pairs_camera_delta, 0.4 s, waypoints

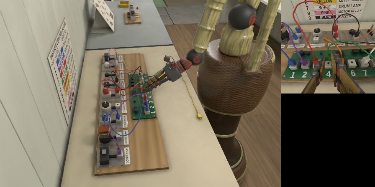R 40 -31 1203, -80 52 29, -11 -61 79, 16. Base. Camera 807, -1 -79 -62

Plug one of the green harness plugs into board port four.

position x=+0 y=+8 z=+7 rotation rx=-0.6 ry=+0.2 rz=-0.2 grip=-16 | base forward=+0 left=+0 turn_left=+0.0
